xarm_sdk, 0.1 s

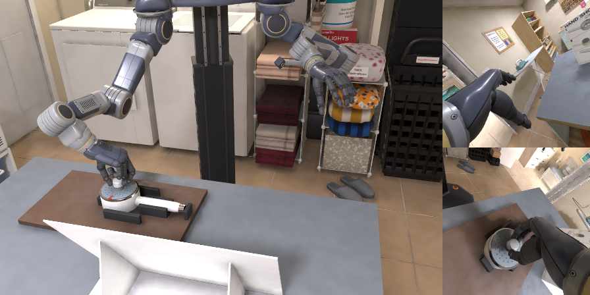R 538 -342 103, 0 0 -100, -1 100 0, 22, tips 14 27 124, 23 64 125, 7 64 125, -10 40 65, -21 40 59. L 499 271 249, 56 10 -82, -81 -14 -57, 96, tips 15 12 123, 21 -106 124, 4 -106 125, -13 -107 122, -28 -104 102. Base. Camera 1489 -160 726, -86 10 -50, 13 99 -4
right.set_servo_cartesian([538.4, -342.0, 102.8, -179.9, 0.0, -179.6])
right.set_gripper_position(198)
right.move_thumb(14.0, 26.6, 124.3)
right.move_index(23.3, 64.2, 125.2)
right.move_middle(6.5, 63.7, 124.8)
right.move_ring(-9.8, 40.3, 65.3)
right.move_little(-21.2, 39.5, 58.9)
left.set_servo_cartesian([499.2, 270.6, 249.4, -145.0, -0.1, -80.0])
left.set_gripper_position(850)
left.move_thumb(15.0, 12.0, 123.1)
left.move_index(21.1, -105.7, 124.2)
left.move_middle(4.0, -106.2, 125.3)
left.move_ring(-12.5, -106.9, 121.5)
left.move_little(-28.1, -104.4, 102.2)
base.move(0.0, 0.0, 0.0)

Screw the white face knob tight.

right.set_servo_cartesian([537.3, -342.1, 102.3, -179.9, -0.1, -206.3])
right.set_gripper_position(53)
right.move_thumb(16.6, 43.0, 119.9)
right.move_index(22.4, 56.8, 122.8)
right.move_middle(5.5, 57.2, 122.3)
right.move_ring(-9.8, 40.3, 62.7)
right.move_little(-21.1, 39.5, 56.4)
left.set_servo_cartesian([498.6, 270.1, 249.8, -145.0, -0.1, -80.0])
